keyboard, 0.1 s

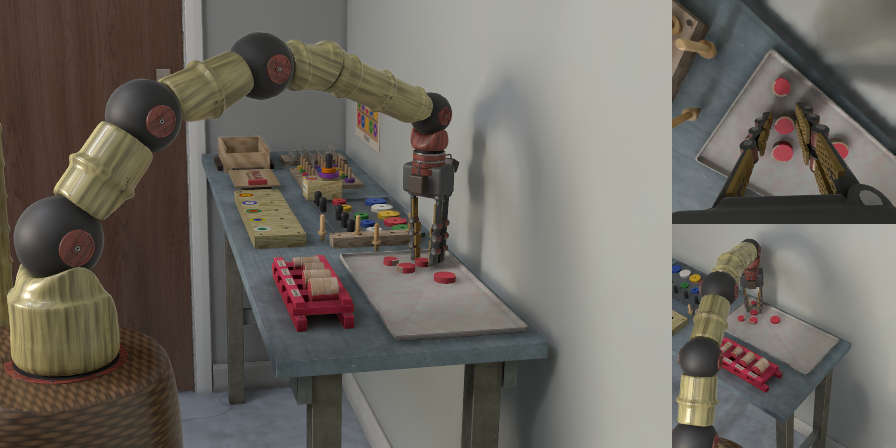R 185 571 1871, 0 100 -1, 80 0 -60, 36. Base. Camera 600, 0 27 96, 100 -1 0

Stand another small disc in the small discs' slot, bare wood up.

-
